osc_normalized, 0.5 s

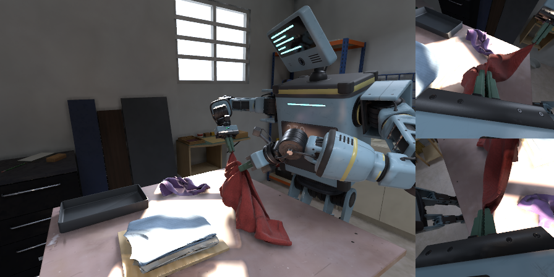R 329 -235 1047, 13 57 -81, 98 -21 1, 3. L 478 7 1061, 15 -82 -55, -98 -18 0, 4. Base. Camera 976 533 1330, -54 -81 -22, -83 56 -2

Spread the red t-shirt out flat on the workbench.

[-0.001, -0.023, 0.032, 0.000, 0.000, 0.000, 0.90, -0.009, -0.027, 0.075, -0.237, -0.030, 0.025, 1.00, 0.000, 0.000, 0.000]
